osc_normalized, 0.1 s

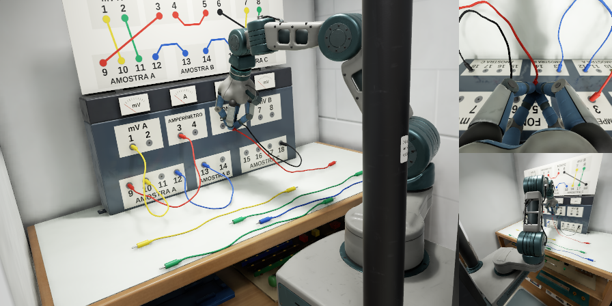R 629 -44 204, 44 -1 -90, 65 70 31, 4, tips 0 -13 157, 12 0 158, 0 10 156, -9 0 156. Base. Camera -341 549 441, 83 -49 -28, -53 -84 -10

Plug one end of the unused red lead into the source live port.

[0.010, 0.001, -0.001, 0.000, 0.000, 0.007, 1.00, 0.000, 0.000, 0.000, 0.000, 0.000, 0.000, 0.000, 0.000, 0.000, 0.000, 0.000, 0.000, 0.000, 0.000, 0.000]
